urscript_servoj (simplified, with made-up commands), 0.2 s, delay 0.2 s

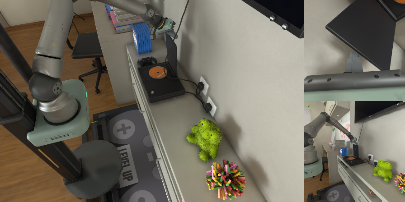R joints -57 43 -41 91 15 14 -25, 687 278 271, 69 0 -72, -51 70 -49, 0. Torso joints 486. Base. Camera 319 -626 854, 15 63 -76, 96 -27 -4
servoj([-0.9959, 0.7587, -0.7159, 1.5918, 0.2682, 0.2523, -0.4281])
rq_move(255)
set_torso([0.486])
set_base([0.000, 0.000, 0.0000])

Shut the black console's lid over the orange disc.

servoj([-1.0820, 0.7157, -0.7574, 1.7134, 0.2586, 0.1903, -0.3995])
